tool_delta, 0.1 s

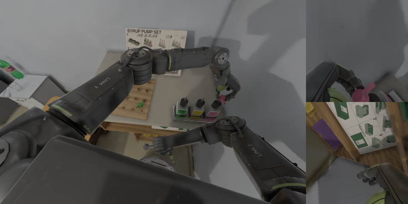R 134 740 117, 44 75 -50, 29 40 87, 96, tips 15 -12 123, 21 106 124, 4 106 125, -13 107 122, -28 104 102. L 334 443 321, 2 100 -5, -98 3 22, 16, tips 15 -31 124, 25 -63 126, 6 -60 124, -10 -43 56, -22 -42 51. Base. Head 16 56. Camera 1427, 0 83 55, 100 0 0

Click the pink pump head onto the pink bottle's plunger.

R500500500500500500500t500500500i500500500r500500500 L502499493499497500484t503487496i498511497m500503499r500500500l500500500 B500500500 E501500
